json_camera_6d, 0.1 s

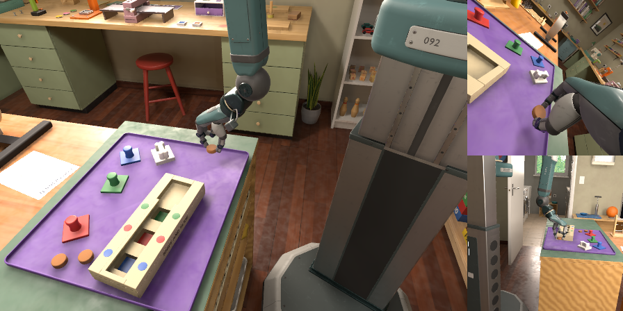R -60 -26 811, 2 76 65, -87 -31 39, 14, tips 15 26 124, 15 66 125, 6 44 67. Base. Camera 568, -2 -76 -64
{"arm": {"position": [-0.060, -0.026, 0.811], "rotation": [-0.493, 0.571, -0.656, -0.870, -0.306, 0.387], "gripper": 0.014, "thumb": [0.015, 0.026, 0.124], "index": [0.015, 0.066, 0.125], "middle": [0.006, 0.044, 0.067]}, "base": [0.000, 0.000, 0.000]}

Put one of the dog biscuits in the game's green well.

{"arm": {"position": [-0.086, 0.001, 0.769], "rotation": [-0.382, 0.603, -0.700, -0.924, -0.230, 0.306], "gripper": 0.000, "thumb": [0.015, 0.030, 0.123], "index": [0.016, 0.061, 0.124], "middle": [0.006, 0.044, 0.067]}, "base": [0.000, 0.000, 0.001]}
